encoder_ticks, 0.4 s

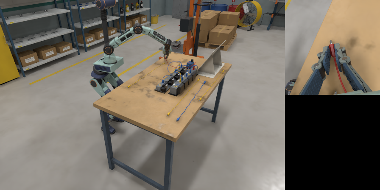R joints -26 52 4 71 41 60 73, 508 447 42, -24 57 -79, 92 39 0, 13. Torso joints 280. Base. Camera 1190 -1734 944, -35 77 -53, 92 40 -2
1758,2644,2094,2857,2513,2733,2876,13,280,0,0,2048

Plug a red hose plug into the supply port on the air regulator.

1683,2670,2015,2698,2357,2864,2931,0,280,0,0,2048
